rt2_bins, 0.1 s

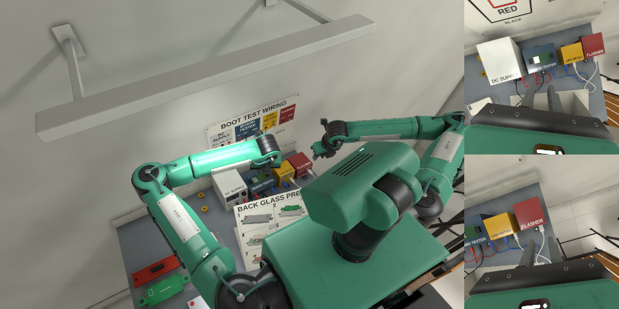R 485 -335 180, 26 -3 -97, -12 -99 0, 27. L 489 -56 250, 24 -12 -96, -42 -91 1, 25. Base. Camera -43 288 1108, 59 -24 -77, -43 -90 -5

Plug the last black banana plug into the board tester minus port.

0 128 128 128 128 128 128 193 128 128 128 128 128 128 196 128 128 128
